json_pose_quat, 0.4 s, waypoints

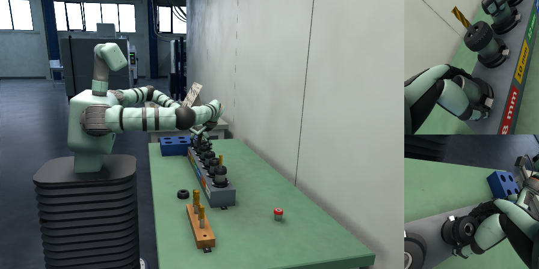R 528 13 143, 13 -22 -97, -48 84 -25, 61, tips 12 2 105, 20 75 105, 5 76 105. L 525 202 88, 0 -1 -100, -85 52 0, 55, tips 12 -6 104, 20 -74 105, 4 -74 105. Camera 239 -1313 576, 19 95 -26, 98 -20 1
{"right": {"position": [0.528, 0.013, 0.143], "rotation": [0.035, -0.257, 0.958, -0.123], "gripper": 0.061, "thumb": [0.012, 0.002, 0.105], "index": [0.020, 0.075, 0.105], "middle": [0.005, 0.076, 0.105]}, "left": {"position": [0.525, 0.202, 0.088], "rotation": [0.002, 0.489, -0.872, 0.002], "gripper": 0.055, "thumb": [0.012, -0.006, 0.104], "index": [0.020, -0.074, 0.105], "middle": [0.004, -0.074, 0.105]}}

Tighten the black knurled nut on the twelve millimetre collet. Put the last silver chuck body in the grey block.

{"right": {"position": [0.525, 0.012, 0.143], "rotation": [0.083, -0.628, 0.767, -0.100], "middle": [0.005, 0.075, 0.105]}, "left": {"rotation": [-0.001, 0.484, -0.875, -0.001], "gripper": 0.040, "thumb": [0.015, -0.049, 0.092], "index": [0.018, -0.052, 0.103], "middle": [0.004, -0.053, 0.100]}}
